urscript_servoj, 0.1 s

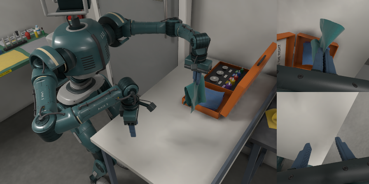R joints 78 40 -73 105 83 -101 32, 448 -158 165, 1 0 -100, 51 -86 0, 60. L joints 88 33 -77 77 85 -102 -47, 548 198 209, -1 1 -100, -100 0 1, 3. Torso joints 370. Base. Camera 912 -644 879, -51 59 -62, 80 60 -9
servoj([1.3623, 0.6952, -1.2803, 1.8330, 1.4511, -1.7562, 0.5660]) # right
rq_move(117) # right
servoj([1.5356, 0.5796, -1.3412, 1.3388, 1.4911, -1.7774, -0.8269]) # left
rq_move(247) # left
set_torso([0.370])
set_base([0.000, 0.000, 0.0000])

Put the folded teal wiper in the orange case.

servoj([1.5338, 0.5805, -1.3382, 1.3424, 1.4881, -1.7782, -1.0015]) # left
rq_move(243) # left
set_base([0.000, 0.000, -0.0001])
